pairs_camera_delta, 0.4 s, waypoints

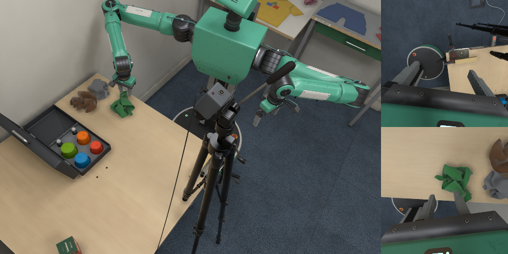R -356 -190 1605, -11 57 82, -93 -35 12, 41. L 325 -41 1277, -11 57 81, -79 45 -42, 110. Base. Camera 1418, 11 -58 -81

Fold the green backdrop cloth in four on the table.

R: position x=+5 y=+20 z=+19 rotation rx=-3.0 ry=+14.9 rz=+20.9 | L: position x=+0 y=+0 z=+0 rotation rx=+0.1 ry=+0.0 rz=+0.0 | base forward=+0 left=+0 turn_left=+0.0
